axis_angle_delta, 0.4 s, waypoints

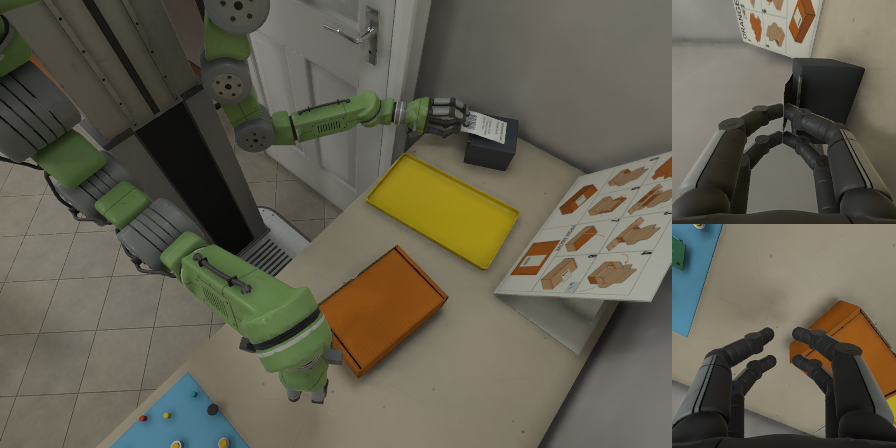R 582 -146 940, 4 0 -100, -58 82 -2, 19, tips 18 -18 147, 18 17 146, -18 18 146, -18 -17 146. L 438 547 890, 86 51 0, 0 0 -100, 0, tips 19 4 145, 18 -6 145, -18 -6 145, -18 4 145. Base. Camera 688 -170 1578, -36 34 -87, 73 68 -4

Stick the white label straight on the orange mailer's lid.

right position: 0.0 0.0 0.0; gripper: 1.9; thumb: 0.0 0.0 0.0; index: 0.0 0.1 0.0; middle: 0.0 0.1 0.0; ring: 0.0 -0.1 0.0
left position: 1.9 0.3 3.1; rotation: -0.10 0.99 0.07 0.3; gripper: 0.0; thumb: 0.0 -2.6 -1.7; index: 0.0 3.8 -2.9; middle: 0.0 3.8 -2.9; ring: 0.0 -3.9 -3.1
base: 0.0 0.0 0.0
